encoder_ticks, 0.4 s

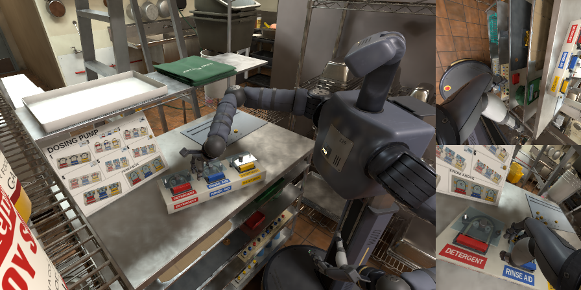R joints 90 30 -100 98 63 -107 148, 561 -190 105, 14 3 -99, 18 -98 0, 32, tips 15 24 125, 24 69 126, 6 74 123, -12 64 120, -21 40 59. L joints -53 23 28 138 91 -78 61, 193 177 51, -13 -99 -5, -51 3 86, 96, tips 15 12 123, 21 -106 124, 4 -106 125, -13 -107 122, -28 -104 102. Torso joints 729. Base. Camera 609 601 771, -14 -82 -56, -98 18 -1
3076,2389,911,3158,2764,825,3733,32,15,24,125,24,69,126,6,74,123,-12,64,120,-21,40,59,1449,2315,2363,3619,3081,1155,2745,96,15,12,123,21,-106,124,4,-106,125,-13,-107,122,-28,-104,102,729,0,0,2048

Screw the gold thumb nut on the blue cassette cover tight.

3075,2396,908,3159,2761,827,3730,39,15,25,124,23,69,126,8,87,125,-14,56,121,-21,40,59,1448,2315,2363,3621,3080,1155,2747,96,15,12,123,21,-106,124,4,-106,125,-13,-107,122,-28,-104,102,729,0,0,2048
